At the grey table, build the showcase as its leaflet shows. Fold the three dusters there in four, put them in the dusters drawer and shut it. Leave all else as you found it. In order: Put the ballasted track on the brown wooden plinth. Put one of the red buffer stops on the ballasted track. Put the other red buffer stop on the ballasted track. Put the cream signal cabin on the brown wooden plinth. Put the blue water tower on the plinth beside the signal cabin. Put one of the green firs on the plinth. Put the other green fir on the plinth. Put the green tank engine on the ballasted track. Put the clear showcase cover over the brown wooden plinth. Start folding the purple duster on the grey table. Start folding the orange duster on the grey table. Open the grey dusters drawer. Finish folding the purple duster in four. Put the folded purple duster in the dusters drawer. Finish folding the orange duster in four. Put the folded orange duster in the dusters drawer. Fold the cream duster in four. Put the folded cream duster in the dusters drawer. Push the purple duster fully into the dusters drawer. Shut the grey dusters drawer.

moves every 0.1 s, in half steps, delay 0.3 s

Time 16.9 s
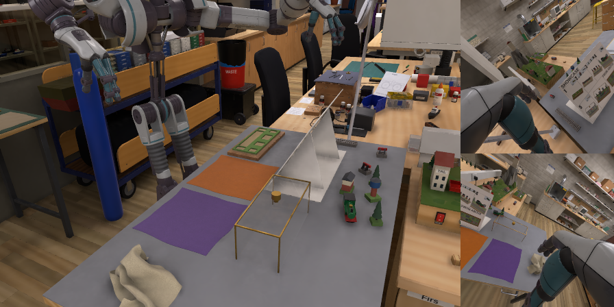C526 R412565482500600499576499435119t521486652i530630654m506630655e347444577 L597564639500600500434500575115t522510653i530375655m506374654e560555763

L540570473497522499500t499495500i500505500m500505500
L539572471499522498500t500495500i500505500m500505500
L539572471500522500500t500495500i500505500m500505500e502522474
L539570471500522500500t500495500i500505500m500505500
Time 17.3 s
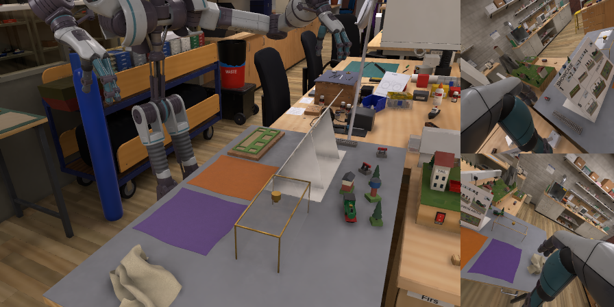C526 R412565482500600499576499435119t521486652i530630654m506630655e347444577 L605579634500600500447500585100t521502653i530382655m506380654e560561759

L539570471500522500500t500495500i500505500m500505500
L539570471499522498500t500495500i500505500m500505500
L536566473499522498500t500495500i500504500m500505500
L533558477499520498500t500496500i500504500m500505500
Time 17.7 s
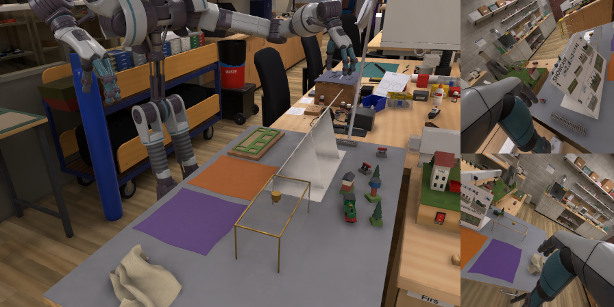C526 R412565482500600499576499435119t521486652i530630654m506630655e347444577 L613593628499600500461499592088t521496653i530389654m506386654e560566753

L528548480499516498500t500499500i500502500m500501500
L520536487500510500500t500493500i500506500m500502500
L510520492500506500500t500499500i500501500
Lt500498500i500502500
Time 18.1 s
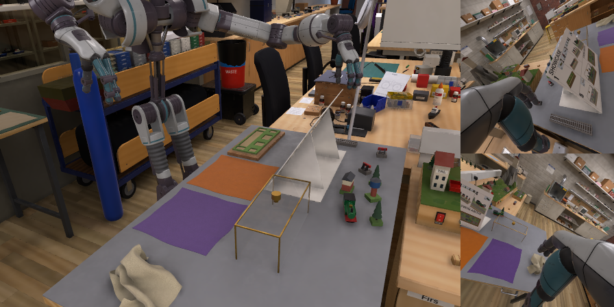C526 R412565482500600499576499435119t521486652i530630654m506630655e347444577 L620607622500600500475500597078t521491653i530394654m506391654e560571744

Lt500502500i500498500m500502500
Lt500501500
L500502500
L498510497500506500500
